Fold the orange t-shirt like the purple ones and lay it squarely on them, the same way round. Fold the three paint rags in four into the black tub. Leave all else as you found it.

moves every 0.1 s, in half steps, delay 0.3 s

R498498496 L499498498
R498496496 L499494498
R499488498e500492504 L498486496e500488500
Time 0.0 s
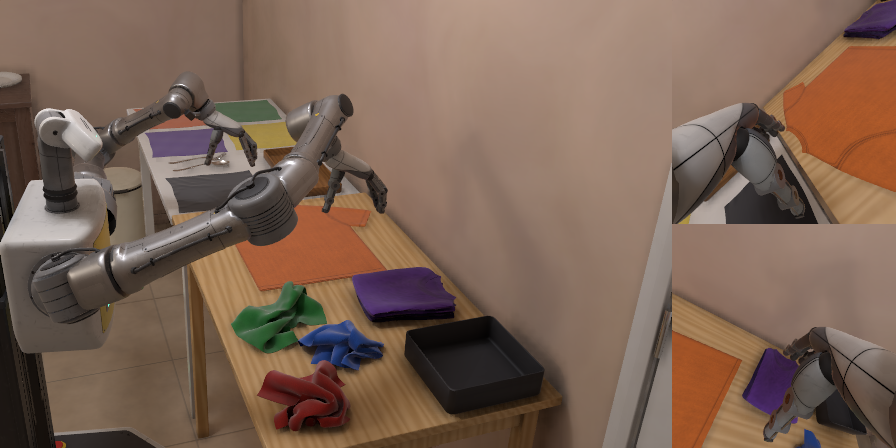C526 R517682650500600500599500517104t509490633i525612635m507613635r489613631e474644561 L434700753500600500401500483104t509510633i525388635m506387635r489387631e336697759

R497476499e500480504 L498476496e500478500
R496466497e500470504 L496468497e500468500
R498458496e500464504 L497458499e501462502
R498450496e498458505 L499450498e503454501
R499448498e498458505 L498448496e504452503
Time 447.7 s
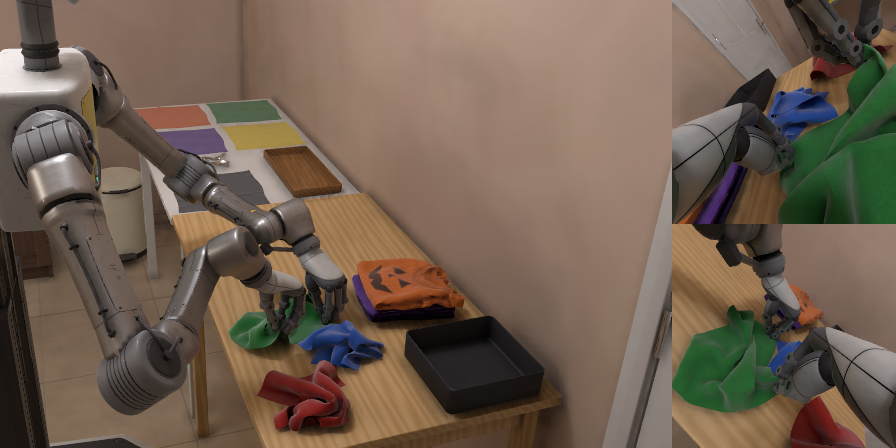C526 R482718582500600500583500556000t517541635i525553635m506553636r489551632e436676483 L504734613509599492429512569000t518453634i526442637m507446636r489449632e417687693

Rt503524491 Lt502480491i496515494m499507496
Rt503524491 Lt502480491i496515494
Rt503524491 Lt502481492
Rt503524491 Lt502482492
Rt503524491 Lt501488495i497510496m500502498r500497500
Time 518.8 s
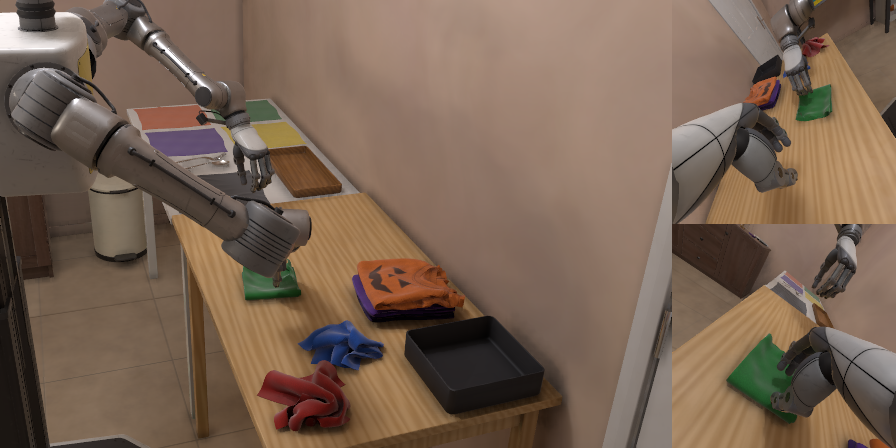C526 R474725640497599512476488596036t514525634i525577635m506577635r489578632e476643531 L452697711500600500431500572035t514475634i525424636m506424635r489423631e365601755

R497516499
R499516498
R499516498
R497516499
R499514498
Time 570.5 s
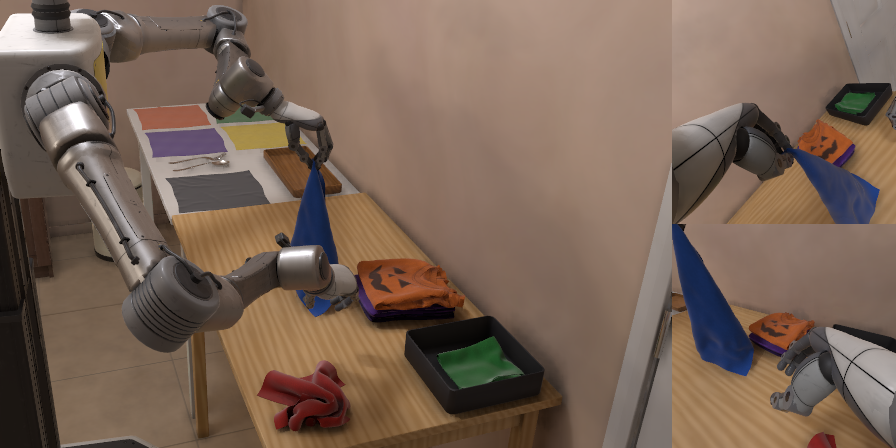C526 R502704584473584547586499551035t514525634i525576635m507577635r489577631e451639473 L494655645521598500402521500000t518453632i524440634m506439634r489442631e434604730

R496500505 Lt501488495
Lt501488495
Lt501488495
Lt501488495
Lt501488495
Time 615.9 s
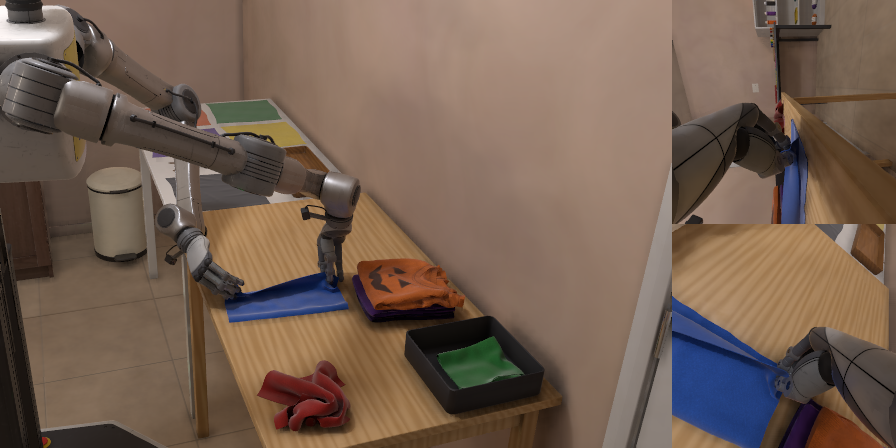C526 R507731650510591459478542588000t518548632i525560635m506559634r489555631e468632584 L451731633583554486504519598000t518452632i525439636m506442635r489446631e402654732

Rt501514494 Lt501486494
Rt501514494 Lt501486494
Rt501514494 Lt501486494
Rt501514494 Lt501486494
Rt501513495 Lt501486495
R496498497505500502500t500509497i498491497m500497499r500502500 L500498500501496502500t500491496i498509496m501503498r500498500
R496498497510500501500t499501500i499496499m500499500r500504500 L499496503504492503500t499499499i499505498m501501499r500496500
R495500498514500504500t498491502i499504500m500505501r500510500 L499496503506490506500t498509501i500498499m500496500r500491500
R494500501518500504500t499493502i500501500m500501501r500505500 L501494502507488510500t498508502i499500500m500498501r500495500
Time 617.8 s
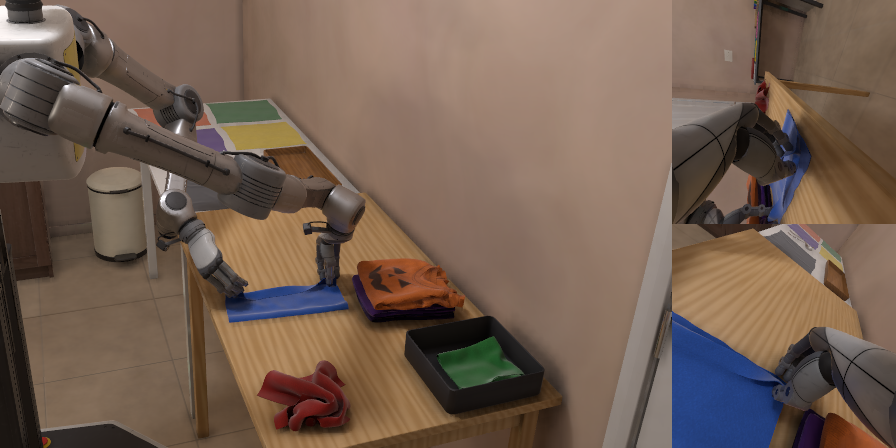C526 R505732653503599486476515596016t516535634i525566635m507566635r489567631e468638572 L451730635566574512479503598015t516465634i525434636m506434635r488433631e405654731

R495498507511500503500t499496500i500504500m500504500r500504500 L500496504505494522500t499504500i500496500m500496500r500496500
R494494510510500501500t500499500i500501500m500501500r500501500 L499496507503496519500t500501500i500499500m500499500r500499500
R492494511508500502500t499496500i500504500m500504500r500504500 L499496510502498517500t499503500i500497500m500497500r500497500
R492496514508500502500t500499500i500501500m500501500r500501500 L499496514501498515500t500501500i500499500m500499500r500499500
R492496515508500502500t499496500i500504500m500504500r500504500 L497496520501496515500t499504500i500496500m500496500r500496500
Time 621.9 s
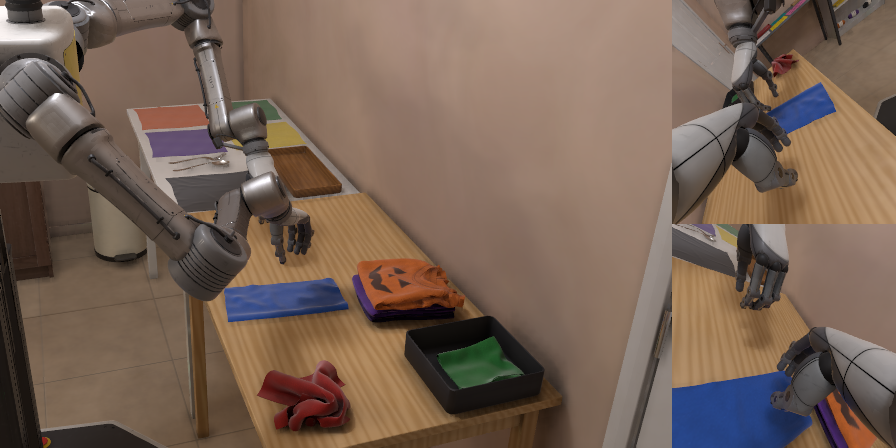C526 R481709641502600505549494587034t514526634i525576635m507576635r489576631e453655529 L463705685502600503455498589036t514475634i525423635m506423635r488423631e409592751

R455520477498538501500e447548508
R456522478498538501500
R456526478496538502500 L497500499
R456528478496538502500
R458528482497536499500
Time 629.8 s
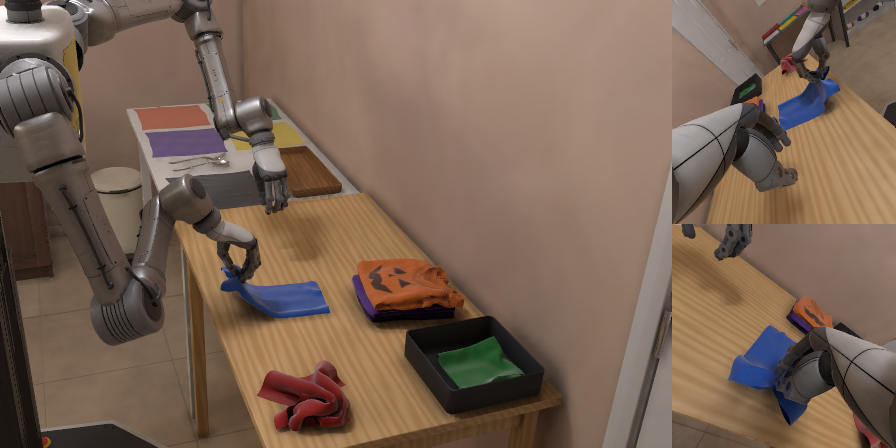C526 R455716628500600500597500524000t518548632i525562635m506561635r489558631e418684536 L465702691500600500451500587035t514475634i525423635m506424635r488423631e409588751

R524492503498500505500t500511495
R525494504499500507500t500512496
R525496504499500507500t500512496
R527496504499500507500t500512495
R527494504499500507500t500512495i498489496
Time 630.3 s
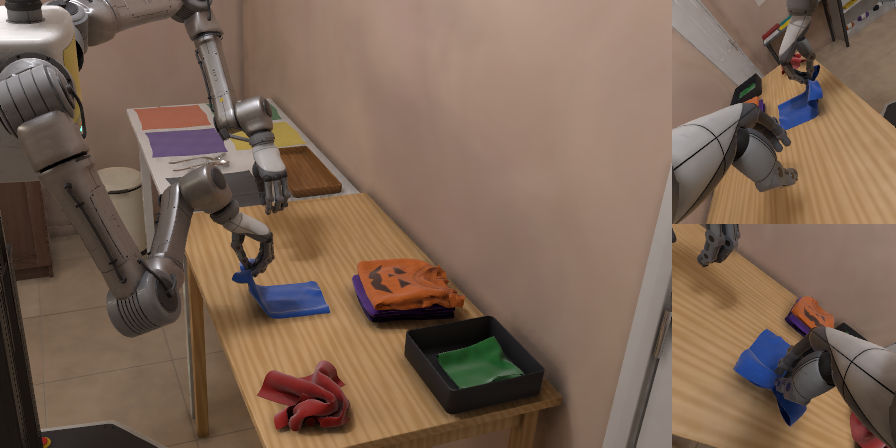C526 R462712629493600498597507524000t518547631i525562635m507561635r489557631e424682539 L465702691500600500451500587035t514475634i525423635m506424635r488423631e409588751

R525496504498500508500t500512495m500494498e528486514
R528498505498500508500t500512495
R528500505499500507500t501512495
R525500504499500507500t501512495
R527504504499500507500t501512495r500499500
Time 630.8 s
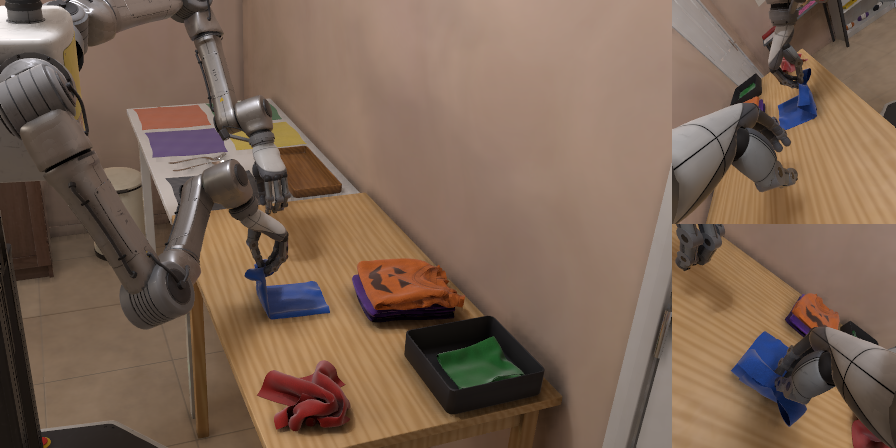C526 R469712631485599496596515524000t518548632i525562635m507561635r489557631e430679543 L465702691500600500451500587035t514475634i525423635m506424635r488423631e409588751

R527508504497500506500t501512495
R527512504497500506500t501512495
R527514504499500507500t501512495
R525514504499502507500t501512495
R524514503498502505500t501512495
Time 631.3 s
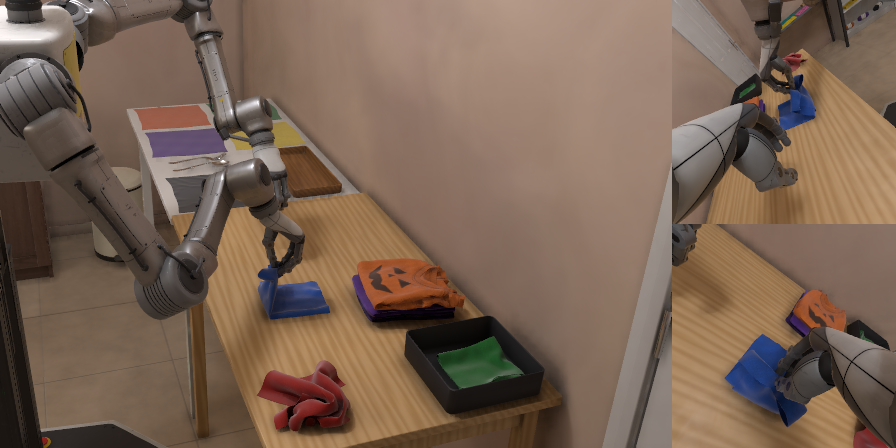C526 R477713633478597494594523524000t518548632i525562635m507561635r489556631e435676547 L465702691500600500451500587035t514475634i525423635m506424635r488423631e409588751

R523516501498500505500t501512495
R522516502499500507500t501512495
R523518504500500504500t501512495
R520520503500500504500t501512495
R517520502500500504500t501512495
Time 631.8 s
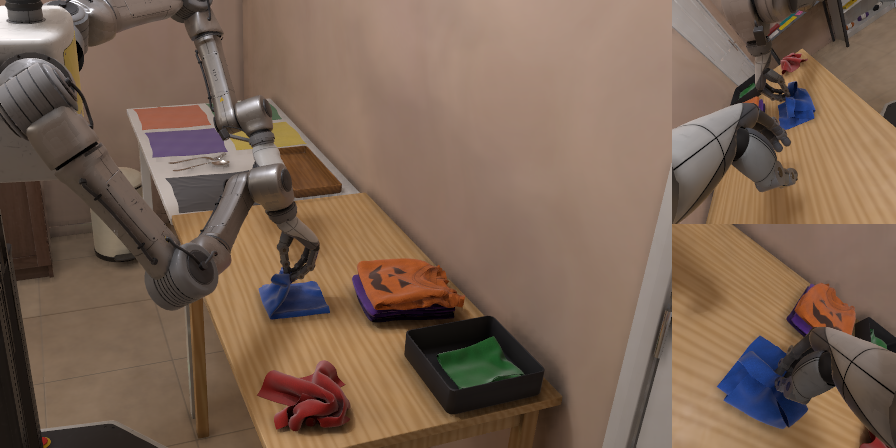C526 R484718634471595492593530523000t518548632i525562635m507561635r489556631e438674551 L465702691500600500451500587035t514475634i525423635m506424635r488423631e409588751

R516518500500500504500t501512495
R514518501498500505500t501512495
R512518500t501512495
R509518500499500503500t501512495
R509516500500500504500t501512495e511490512
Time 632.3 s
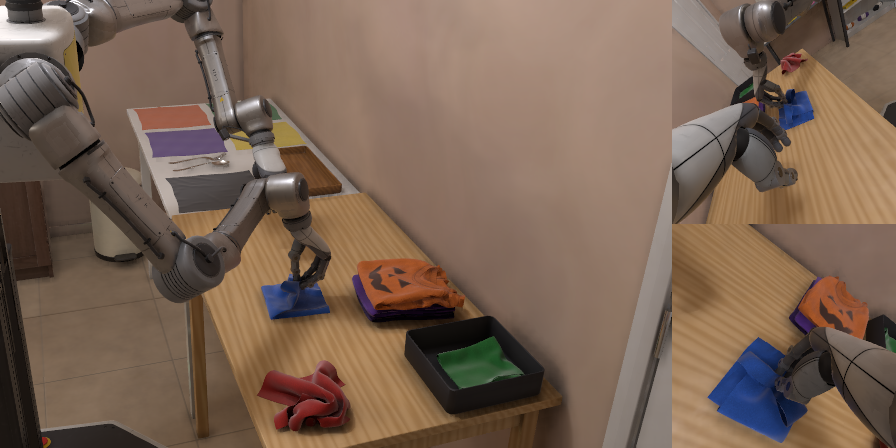C526 R489723635466593491591536523000t518548632i525562635m507561635r489556631e441673555 L465702691500600500451500587035t514475634i525423635m506424635r488423631e409588751

R507512501500500504500t501512495e513490511
R504508500499500503500t501512495
R502504499t501512495
R499500498t501512495
Rt501512495
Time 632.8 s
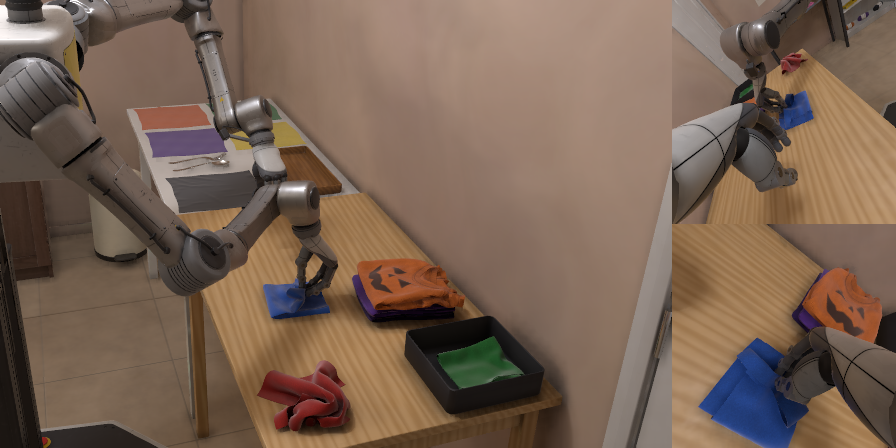C526 R492728636461592490589540522000t518548632i525562635m507561635r489556631e443671558 L465702691500600500451500587035t514475634i525423635m506424635r488423631e409588751

Rt501512495
Rt501512495
R499498498501500497500t500510497i499490497m499495498r500501500
R499498498502500495500t499501500i499495499m499498499r500504500
R499496498502500492500t498491502i500501500m500503500r500509500
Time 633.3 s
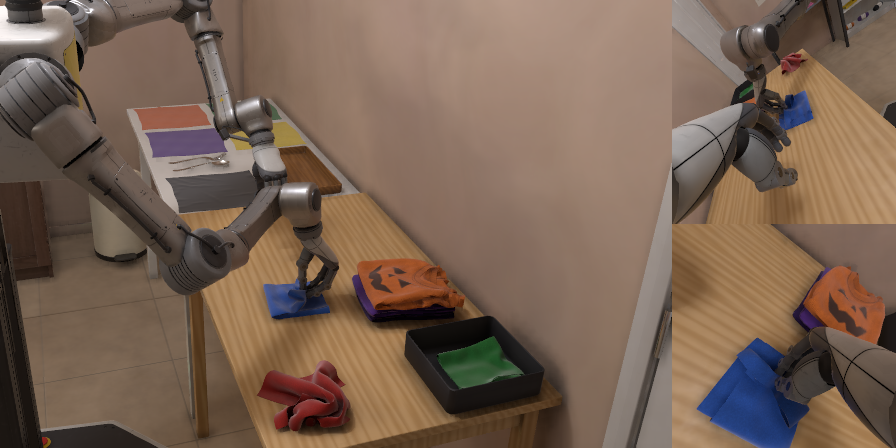C526 R492729636461591490589541522000t518548632i525562635m507561635r489556631e443671559 L465702691500600500451500587035t514475634i525423635m506424635r488423631e409588751

R499494498504500491500t499493502i500499500m500501500r500504500
R499494498503500489500t498490501i500503500m500504500r500505500
R499496498502500487500t499497501i500501500m500501500r500501500
R498494496503500485500t499496500i500504500m500504500r500504500
R495494496503500485500t500499500i500501500m500501500r500501500
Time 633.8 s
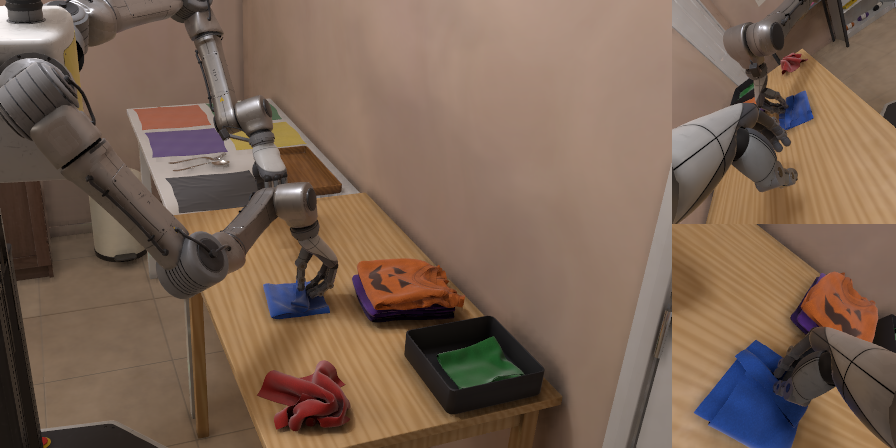C526 R493729636467594492591534523005t517540634i525562635m506562635r489563631e442672557 L465702691500600500451500587035t514475634i525423635m506424635r488423631e409588751

R493490495505500484500t499497500i500504500m500504500r500504500
R493488495506500481500t500499500i500501500m500501500r500501500
R493490495506500481500t499497500i500504500m500503500r500503500
R493490495506500481500t500499500i500501500m500500501r500500501
R494490494504500482500t499496500i500503500m500503500r500503500
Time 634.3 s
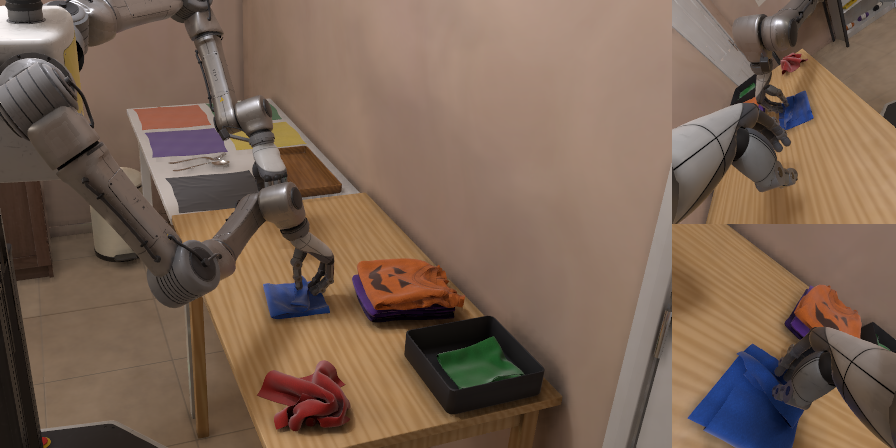C526 R493727636481598495595520524015t516535634i525566635m506567635r489567631e439674553 L465702691500600500451500587035t514475634i525423635m506424635r488423631e409588751

R495490496505500484500t500499500i500500501m500501500r500501500
R495492496502500487500t499497500i500503500m500504500r500504500
R495494496502500492500t499494500i500506500m500506500r500506500
Rt499491500i500509500m500509500r500509500
Rt498490500i500511500m500510500r500510500
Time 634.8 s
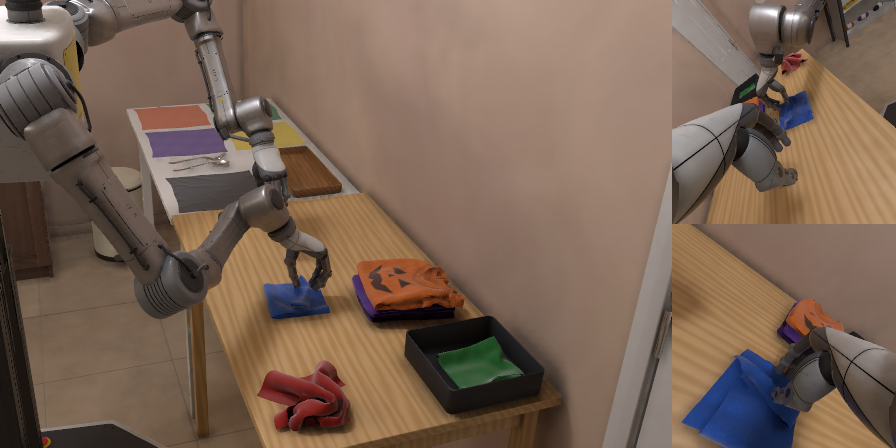C526 R492725635497600499597503524021t515532634i525569636m506569635r489570631e434677548 L465702691500600500451500587035t514475634i525423635m506424635r488423631e409588751

R499498498t499491500i500510500m500510500r500510500
Rm500506500
hold
hold
R492498493503494494500t500501500i500499500m500499500r500498500
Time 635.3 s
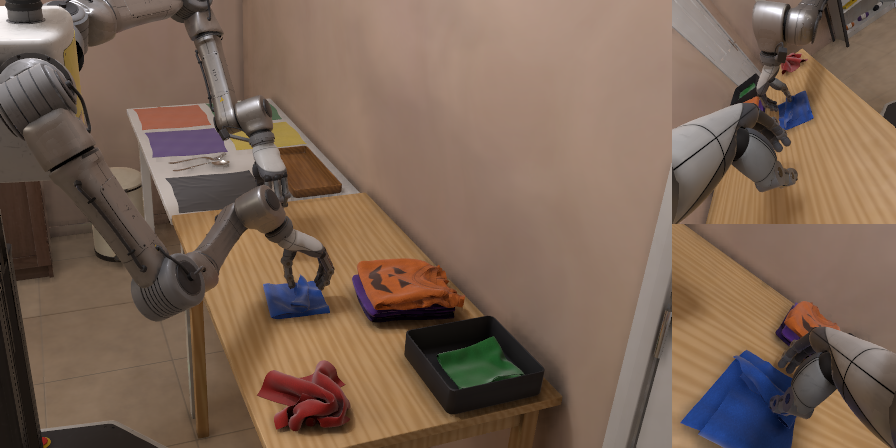C526 R492724635500600500597501524048t513519634i525583636m506583636r489584632e433678547 L465702691500600500451500587035t514475634i525423635m506424635r488423631e409588751

R487496489505486488500t500500499r500499500
R482496485506482485500e493496454
R481496481509478484500t500501500i500499500m500499500r500499500
R480498479511476483500
R479500477511474483500i500498500m500499500r500498500
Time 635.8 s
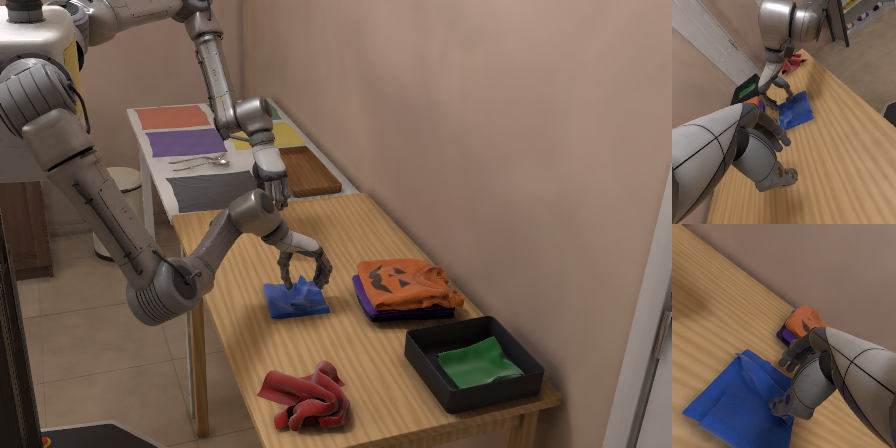C526 R491724634505600502595494531049t513518634i525584636m506584636r489584632e431678543 L465702691500600500451500587035t514475634i525423635m506424635r488423631e409588751

R479500477508474482500m500499500
R479502477509476484500t500501500m500499500
R481504478510478485500m500499500
R485504481508482486500
R489506483506486490500
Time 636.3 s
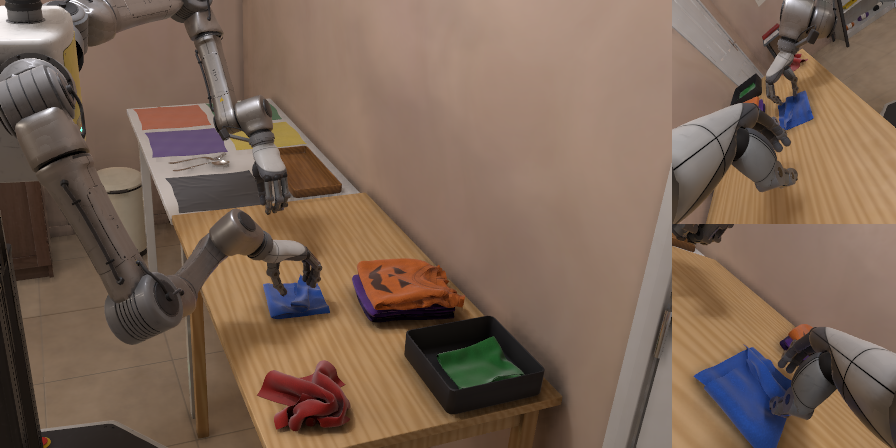C526 R486723629520597513583476550047t513519634i525582636m506582636r489582632e426677528 L465702691500600500451500587035t514475635i525423635m506424635r488423631e409588751

R493508488503490494500
R501510493
R504514495
R508514498
R513512500
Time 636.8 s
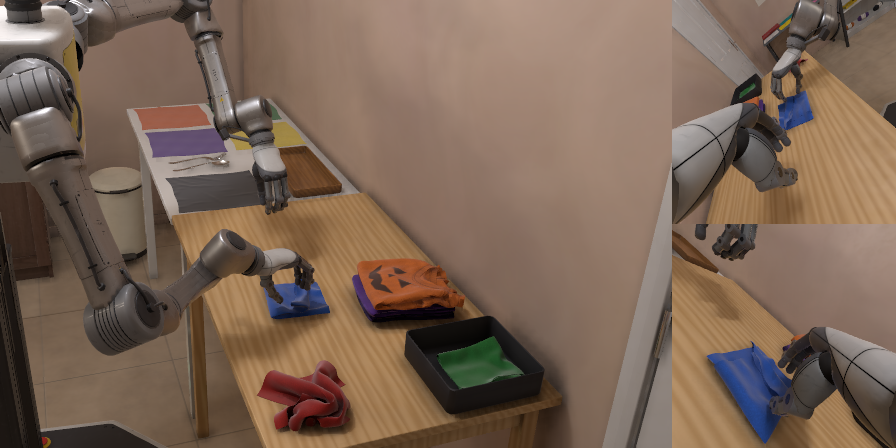C526 R483725626527594521573466559046t514520634i525582636m506582635r489582632e420676518 L465702691500600500451500587035t514475634i525423635m506424635r488423631e409588751

R514506501
R517502502
R520500503e521494509
R520500503e521492509
R521498505
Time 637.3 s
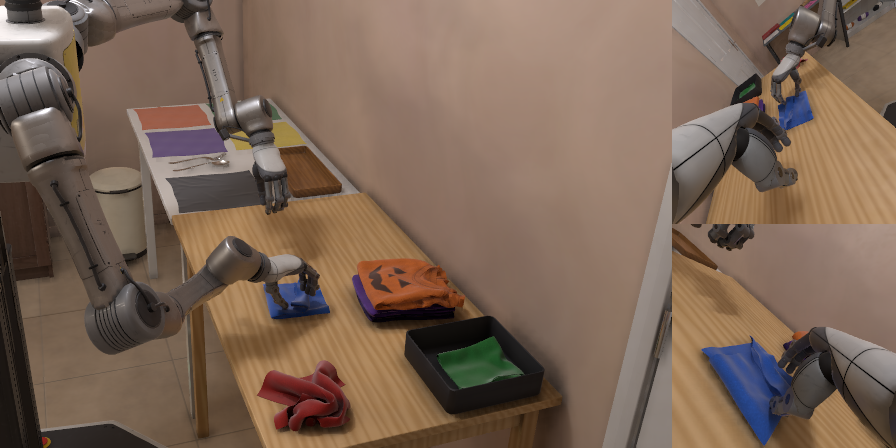C526 R487728626527594521573466559046t514520634i525582636m506582635r489582632e420677520 L465702691500600500451500587035t514475634i525423635m506424635r488423631e409588751

R521498505
R523498505
R522498506
R523498508
R524496510
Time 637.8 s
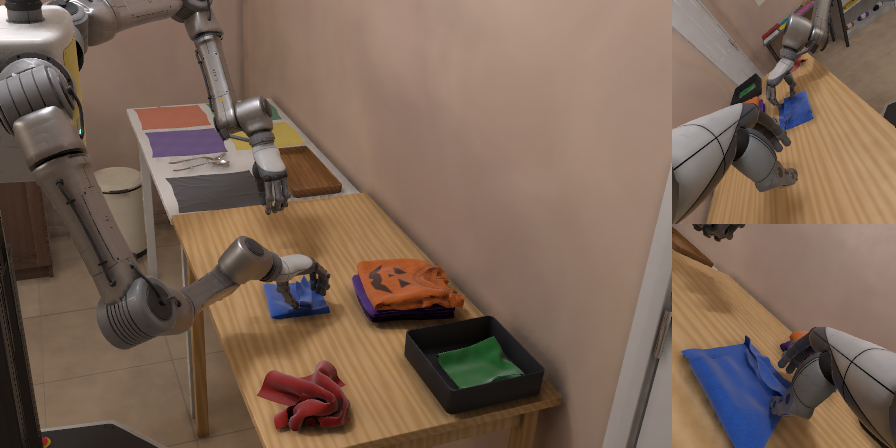C526 R493729627527594521573466559046t514520634i525582636m506582635r489582632e425676522 L465702691500600500451500587035t514475634i525423635m506424635r488423631e409588751

R521496509
R518498508
R516498512
R512498514
R510500518
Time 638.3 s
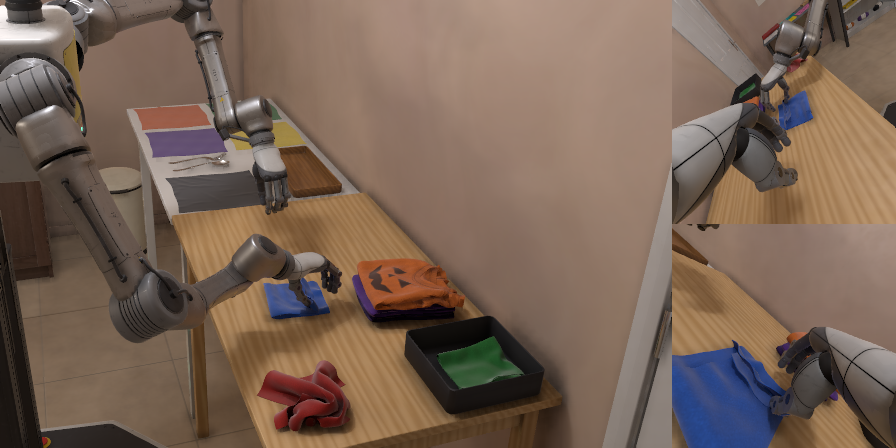C526 R499729630527594521573466559046t514520634i525582636m506582635r489582632e429675526 L465702691500600500451500587035t514475634i525423635m506424635r488423631e409588751

R508500519
R504498520e514498522
R501498522
R499498523
R497498524
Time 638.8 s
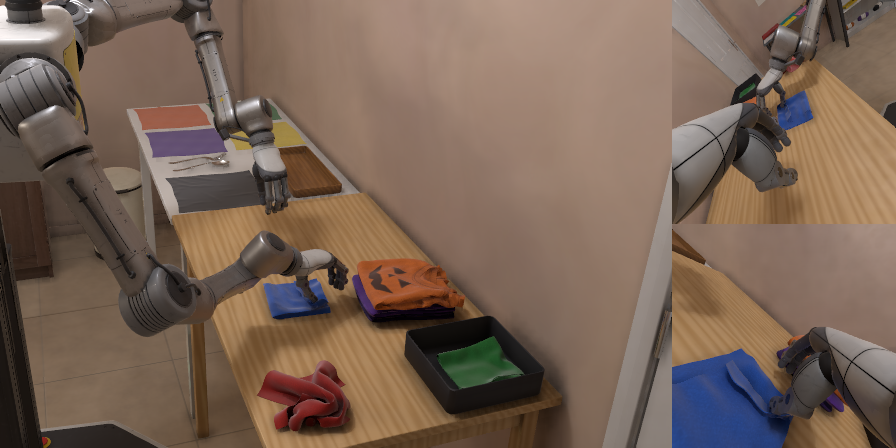C526 R503729635527594521573466559046t514520634i525582636m506582635r489582632e432675531 L465702691500600500451500587035t514475634i525423635m506424635r488423631e409588751

R496500525
R495500528
R495498528
R494498531
R495498532
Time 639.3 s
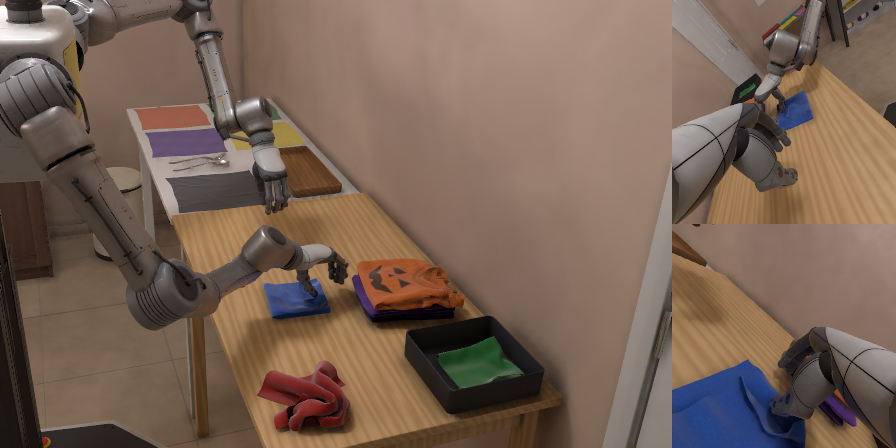C526 R503729642527594521573466559046t514520634i525582636m506582635r489582632e433676537 L465702691500600500451500587035t514475634i525423635m506424635r488423631e409588751

R494498535
R494498535e507500535
R495496537e508498536
R495496537e507500537
R496498534e504500537
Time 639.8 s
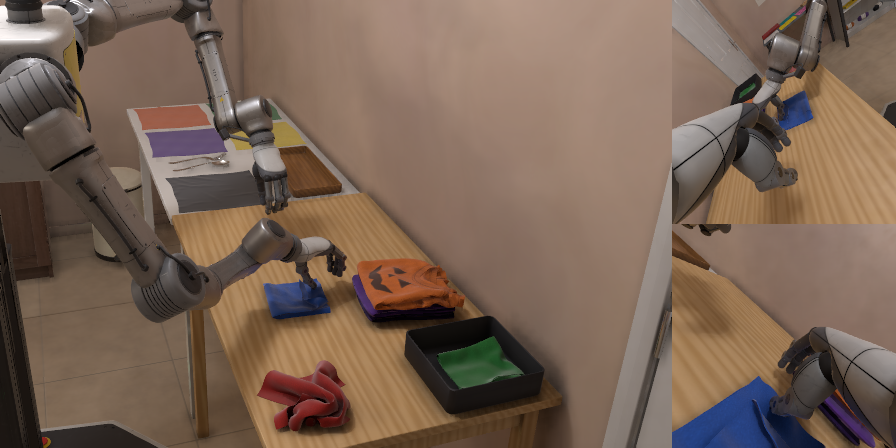C526 R501729651527594521573466559046t514520634i525582636m506582635r489582632e433677545 L465702691500600500451500587035t514475634i525423635m506424635r488423631e409588751

R496496527
R497494520
R496494509
R498496501
hold
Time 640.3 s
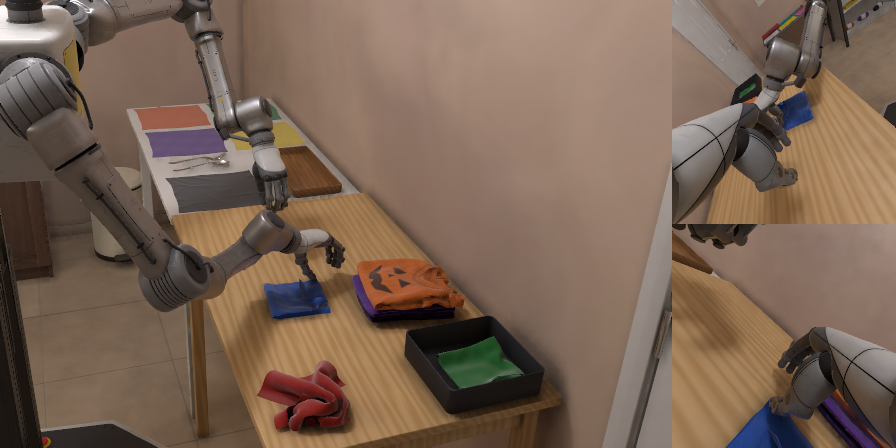C526 R501729661527594521573466559046t514520634i525582636m506582635r489582632e434677554 L465702691500600500451500587035t514475634i525423635m506424635r488423631e409588751

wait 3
R495492496500502500500i500499500r500499500
R492484493499504503500
R488476491497504504500t500501500m500499500
R484468488497506504500i500499500
R482466487497508504500
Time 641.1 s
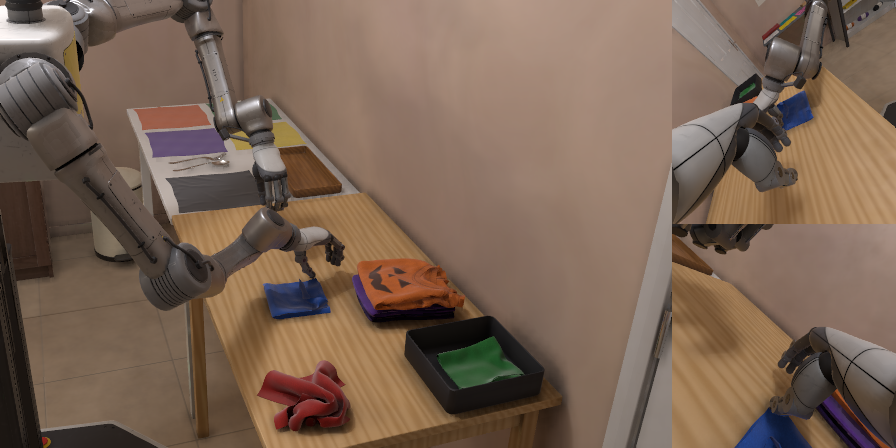C526 R500728661527594521573466559045t514520634i525581636m506582635r489582632e434677555 L465702691500600500451500587035t514475634i525423635m506424635r488423631e409588751

R482468487496508505500
R485474490496506505500
R491478491497504504500e512492498
R494488494e511492499
hold
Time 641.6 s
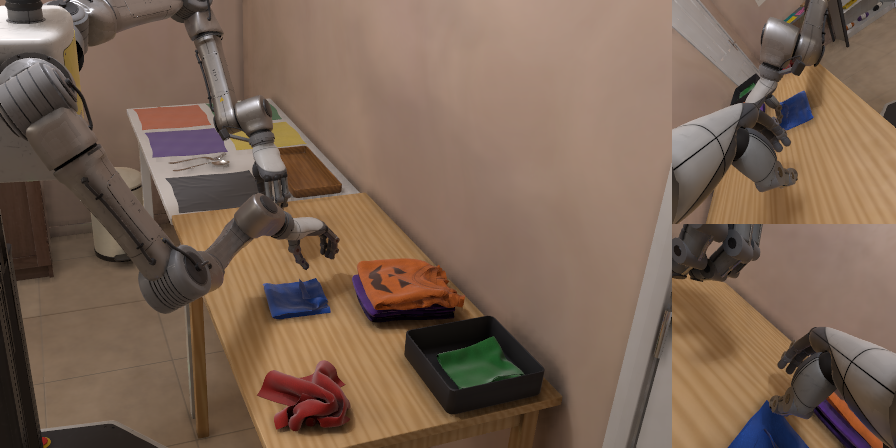C526 R496721659524596517578470555044t514521634i525580636m506581635r489581632e435677552 L465702691500600500451500587035t514475634i525423635m506424635r488423631e409588751

hold
hold
R491500491501506497500t500501500i500499500m500499500r500499500
R483502482503514496500t500502500i500498500m500498500r500498500
R478506473502520495500t500503500i500497500m500499500r500498500
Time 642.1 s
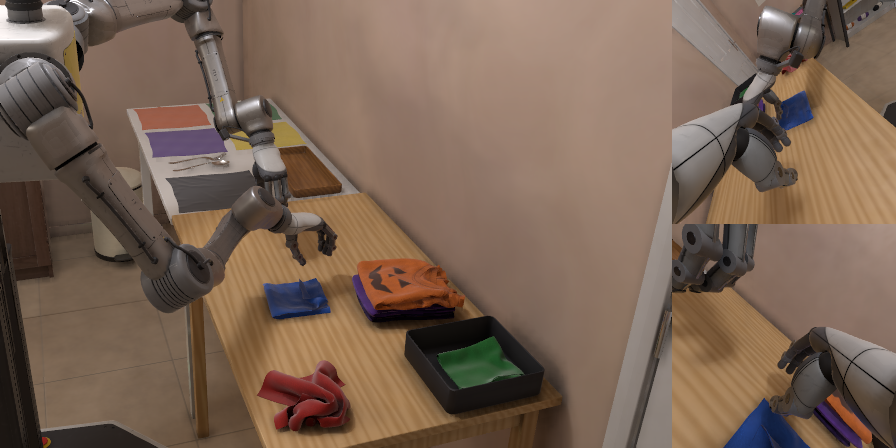C526 R495718658523596516580472554043t514521634i525580636m506581635r489581632e436676552 L465702691500600500451500587035t514475634i525423635m506424635r488423631e409588751

R477508470503522494500t501509499i500494499m500497499r500497500
R476512468503524494500t500502500i500499500m500498500
R476514468502526492500t500504499i500497499m500498499r500498500
R478516471502524492500t500498500i500501500m500499500e463520504
R480516472502520495500t500499500r500499500e471514502
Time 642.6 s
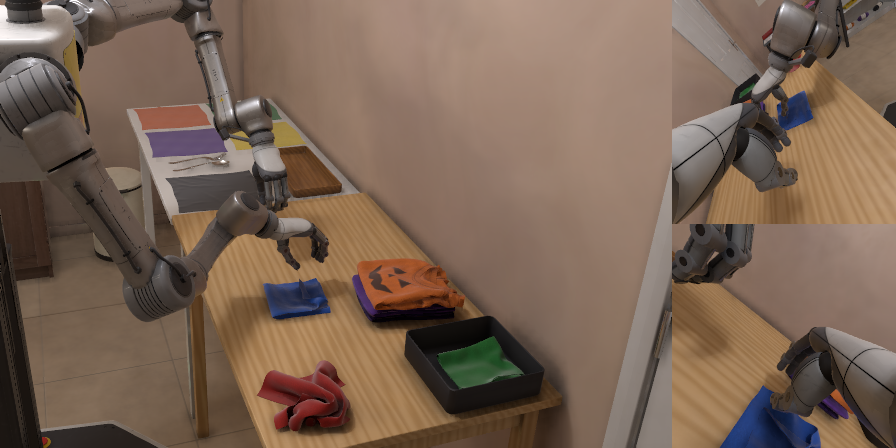C526 R491720652529595514586468540034t515527634i525575635m506578635r489578632e428681551 L465702691500600500451500587035t514475634i525423635m506424635r488423631e409588751

R486516478500514496500t500501500i500499500
R490516482501510497500t500507499i500496500m500499500
R498520488t500500501i500501500m500500501
R505522493t499497501m500499501
R510520497i500502500
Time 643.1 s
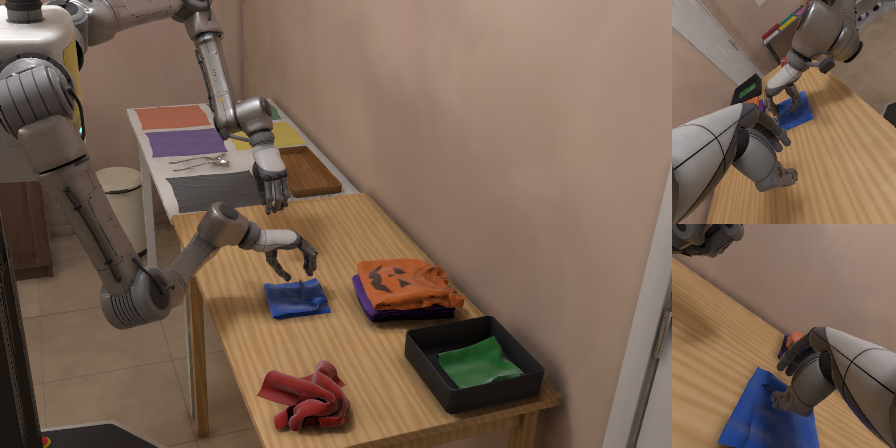C526 R486724645536593509590463524032t515527634i525575635m506576635r489577632e417686550 L465702691500600500451500587035t514475634i525423635m506424635r488423631e409588751

R512514498
R514506497
R517500498
R520498498
R522498499
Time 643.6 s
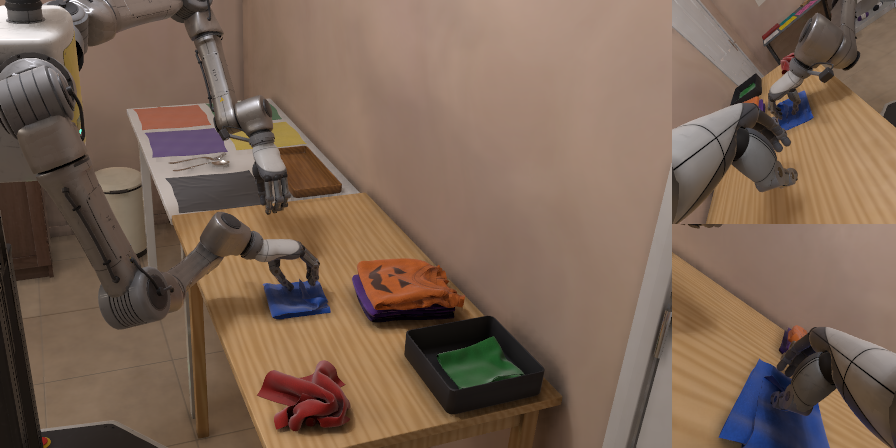C526 R489729644536593509590463523033t514526634i525575635m506575636r489577632e416687551 L465702691500600500451500587035t514475634i525423635m506424635r488423631e409588751

R522500499
R520498498
R518496495
R519498492e518492499
R518498490e517492498
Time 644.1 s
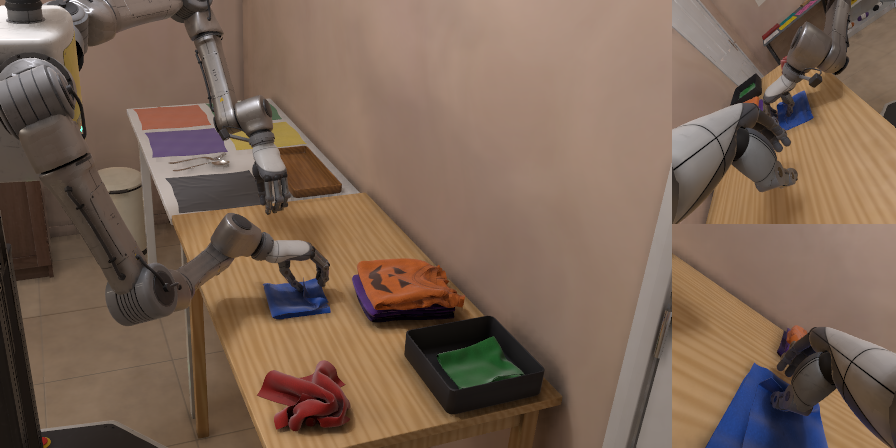C526 R495730644536593509590463523033t514526634i525575635m506575636r489577632e419686552 L465702691500600500451500587035t514475634i525423635m506424635r488423631e409588751

R516498487e514494497
R513498486
R512498484
R513498482
R511498478
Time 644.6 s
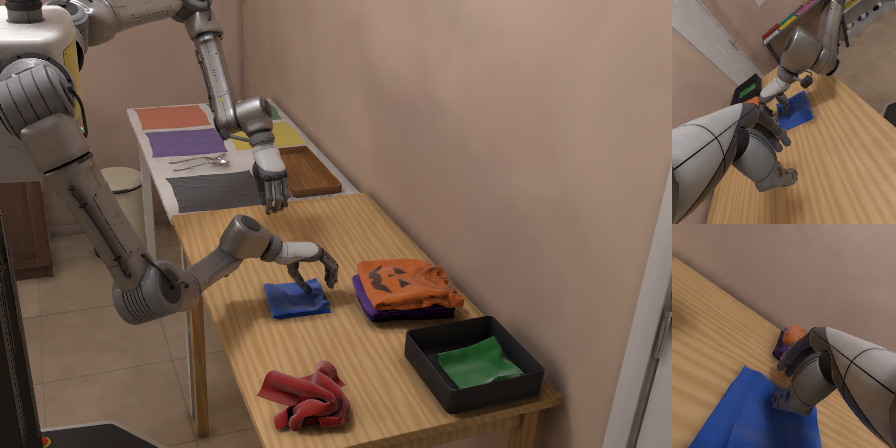C526 R500730642536593509590463523033t514526634i525575635m506575636r489577632e423684551 L465702691500600500451500587035t514475634i525423635m506424635r488423631e409588751

R510498476
R509498475
R508498473
R506498474
R506496478
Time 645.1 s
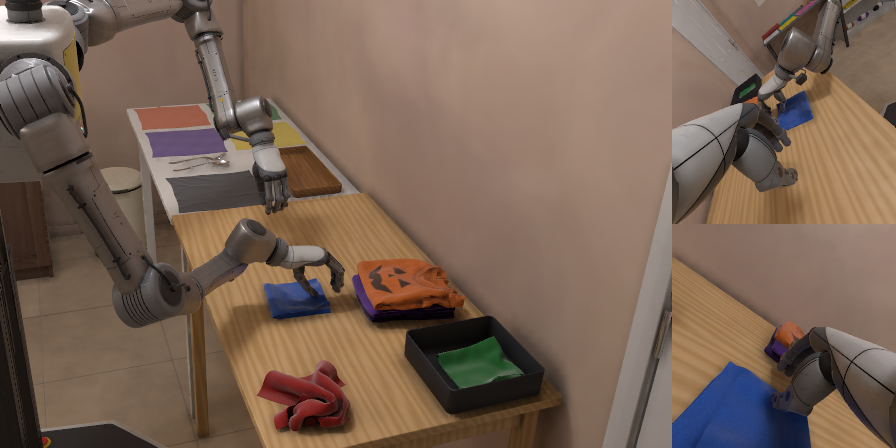C526 R503730637536593509590463523033t514526634i525575635m506575636r489577632e424683548 L465702691500600500451500587035t514475634i525423635m506424635r488423631e409588751

R507496480
R507498480e508492486
R507498480e509492488
R508496482e508494489
R508496482r500499500
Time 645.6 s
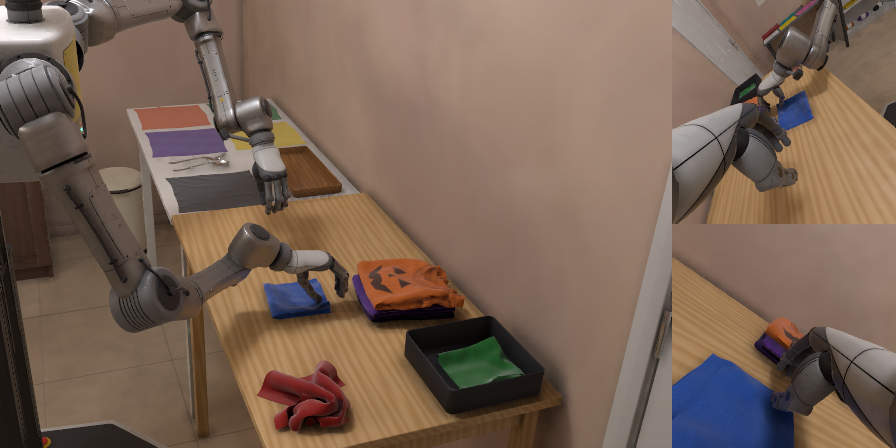C526 R505729631536593509590463523033t514526634i525575635m506575636r489577632e424683543 L465702691500600500451500587035t514475634i525423635m506424635r488423631e409588751

R510494485
R511494487t500501499i500499500
R510492490
R510490493i500500501
R500484496499500503500
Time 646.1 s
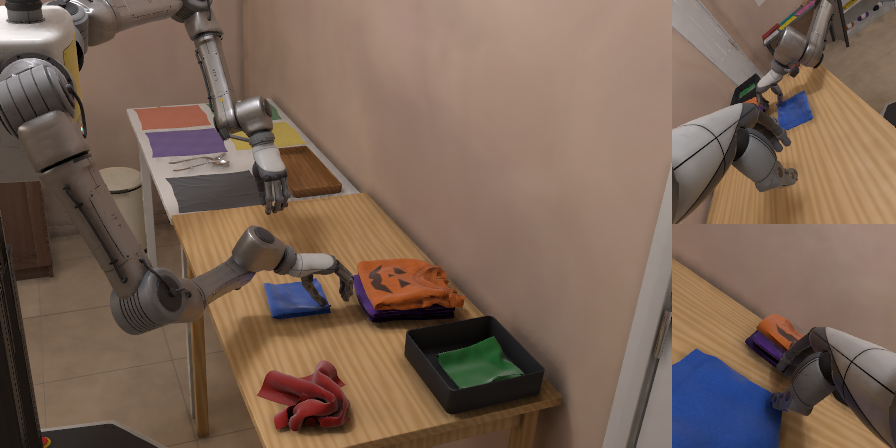C526 R508729627536593509590463523034t514526634i525575635m506575636r489576632e425681540 L465702691500600500451500587035t514475634i525423635m506424635r488423631e409588751

R487476498498500508500t500498501i500501500m500501500r500501500
R479468500497500511500
R475464500496500514500i500502499m500501499r500502500
R475466500496500514500t500499500m500501500
R479474500497500511500i500501500m500501500e518490499
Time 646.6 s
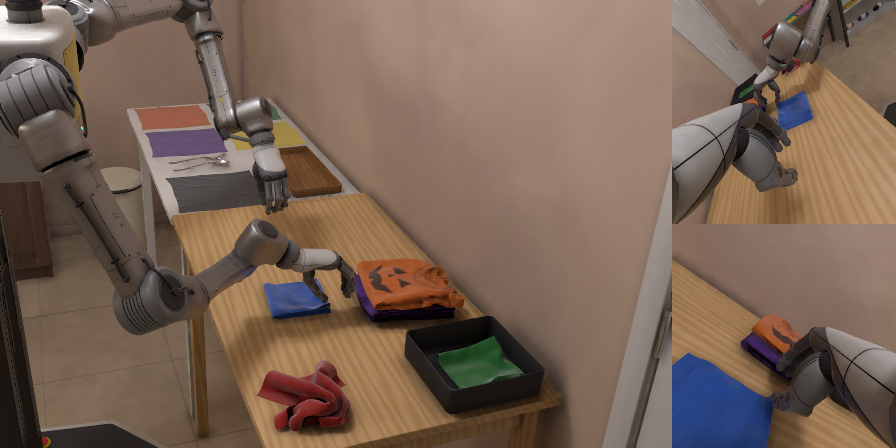C526 R508725626533594508591466523034t514525634i525575636m506576636r489576632e427680538 L465702691500600500451500587035t514475634i525423635m506424635r488423631e409588751

R487486500498500508500
R495494498
hold
hold
hold
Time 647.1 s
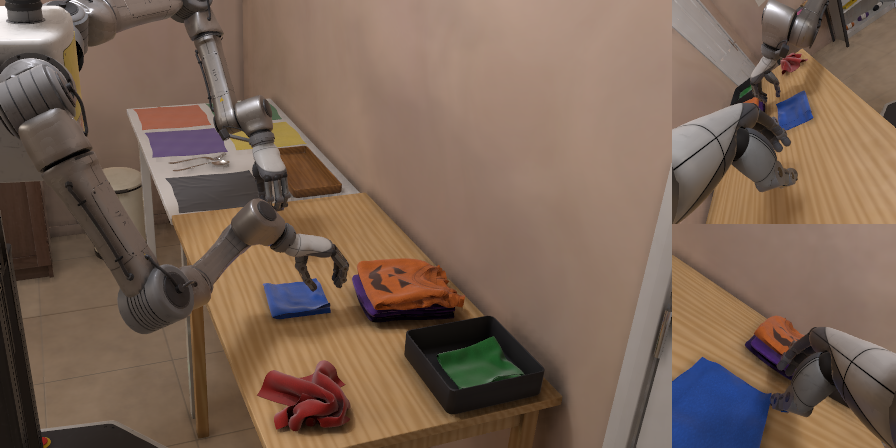C526 R503719626523597506594476524037t514524634i525577635m506577636r489578632e430678537 L465702691500600500451500587035t514475634i525423635m506424635r488423631e409588751

hold
hold
R500498500
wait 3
R482500501
R465500503499500503500
R451500506498500505500
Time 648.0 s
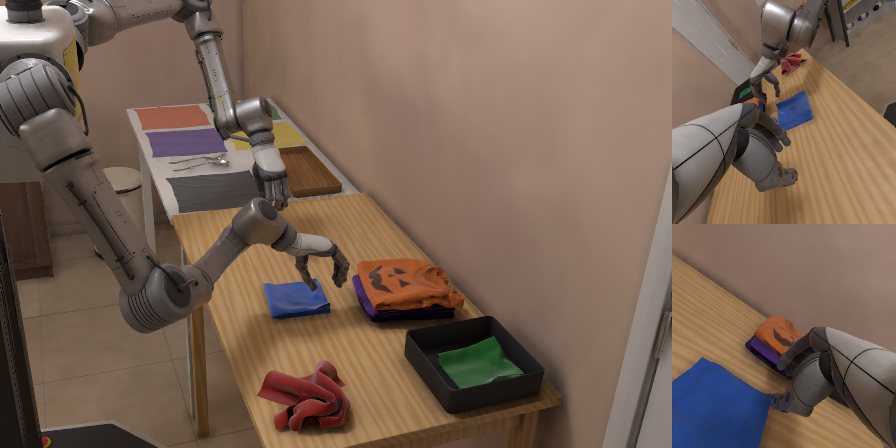C526 R503719627523597506594476524037t514524634i525577635m506577636r489578632e430678537 L465702691500600500451500587035t514475634i525423635m506424635r488423631e409588751

R440500507499502507500
R431500508498500508500e478512505
R428502510498500508500e478512505
R432502510498500508500e478512510
R439502508498500508500e478512510
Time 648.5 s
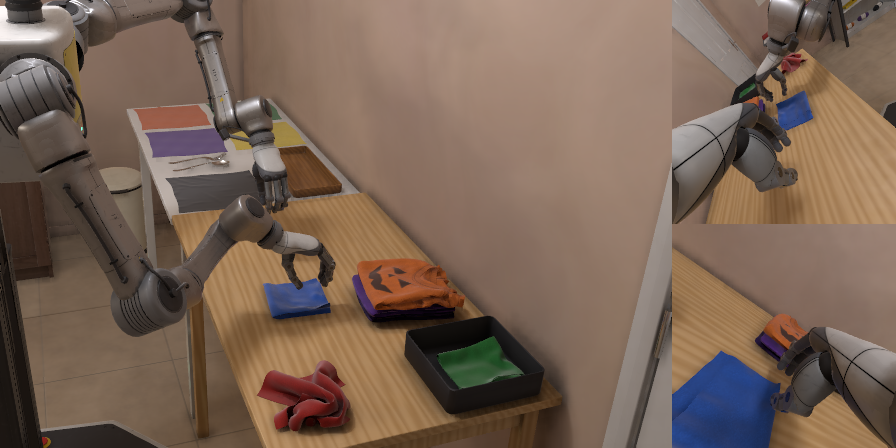C526 R493719628520598505595479524037t514524634i525577635m506577636r489578632e425681537 L465702691500600500451500587035t514475634i525423635m506424635r488423631e409588751

R451500506499500507500e484510509
R463500504498500505500
R480500502
hold
hold
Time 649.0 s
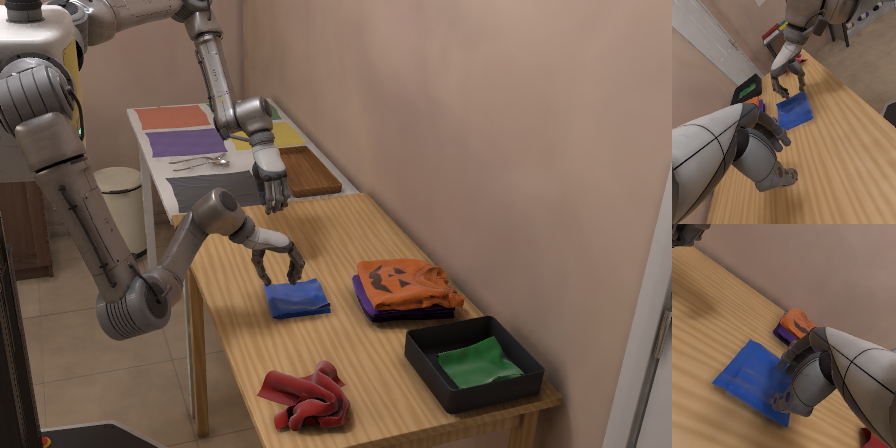C526 R476719631513599504596486524037t514524634i525577635m506577636r489578632e419684538 L465702691500600500451500587035t514475634i525423635m506424635r488423631e409588751

hold
R499508498
R497518499
R496526500
R496530500
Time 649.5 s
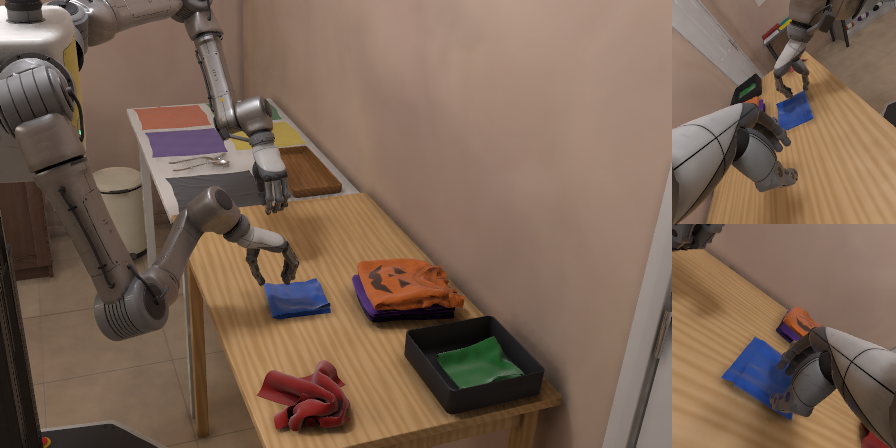C526 R474720631512599503596488524037t514524634i525577635m506577636r489578632e418685539 L465702691500600500451500587035t514475634i525423635m506424635r488423631e409588751

R494532501501500502500
R494532501
R496528500
R497524499e503498501
R499518498
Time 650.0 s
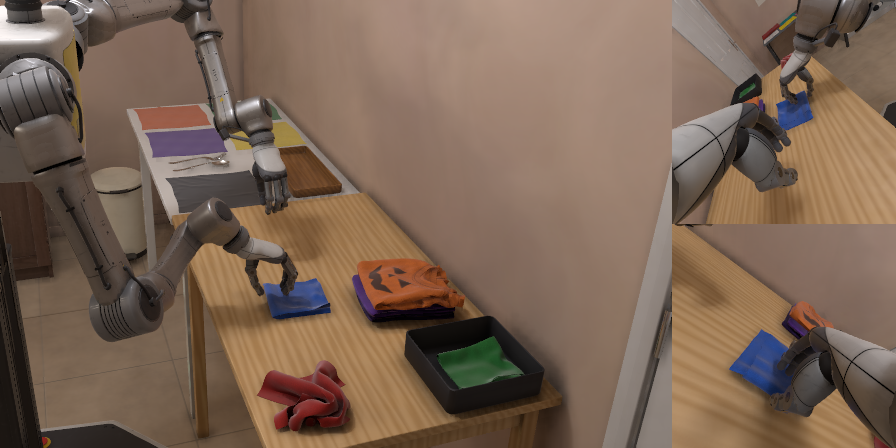C526 R473728632511599503596489524037t514524634i525577635m506577636r489578632e415686540 L465702691500600500451500587035t514475634i525423635m506424635r488423631e409588751

R499512498
R499508498
R498506496
R499506498
R499506498
